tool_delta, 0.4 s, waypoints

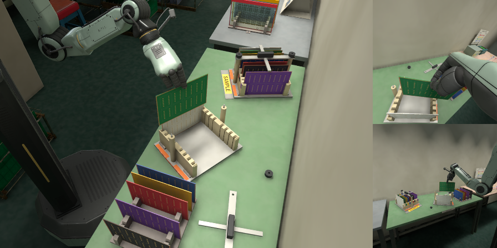R -18 583 719, 34 94 6, 33 -6 -94, 0, tips 20 49 146, 23 63 148, 8 54 76, -14 52 67. Base. Camera 901, 0 73 68, 100 1 0

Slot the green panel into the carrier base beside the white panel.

R502460568501500499500t507532484i507470483m500499501r500500500 B499500500
